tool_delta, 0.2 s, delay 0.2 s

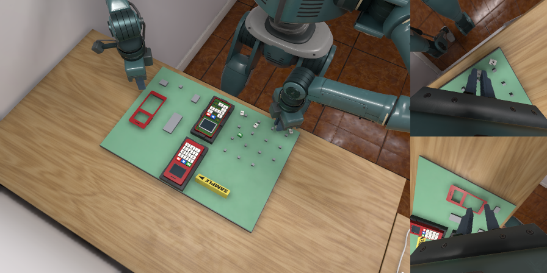R -176 724 530, 0 100 0, -18 0 98, 26. L 230 809 434, 0 100 0, 19 0 -98, 9. Base. Camera 838, 1 90 44, 100 -1 0

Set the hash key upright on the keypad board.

L499498487500500500497 B500500500
